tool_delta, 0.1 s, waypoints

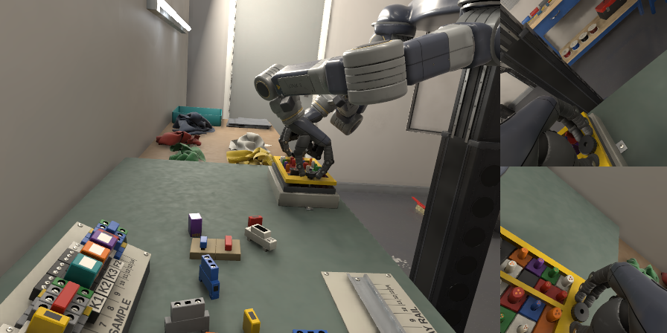R 157 240 1032, 0 100 0, -100 0 0, 25, tips 14 27 124, 24 66 125, 6 67 125, -10 41 60, -21 40 54. L 170 241 832, 0 100 0, -100 0 0, 24, tips 17 -27 124, 24 -65 125, 6 -66 125, -10 -42 56, -22 -41 51. Base. Camera 1179, 2 28 96, 100 -8 0

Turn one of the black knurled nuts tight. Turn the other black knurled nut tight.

R500499501501500420501t501499500i500500500m500501500r500498503l501499503 L500500500500500421499t500500500i500501500m500501500r500500500l500500500 B500500500
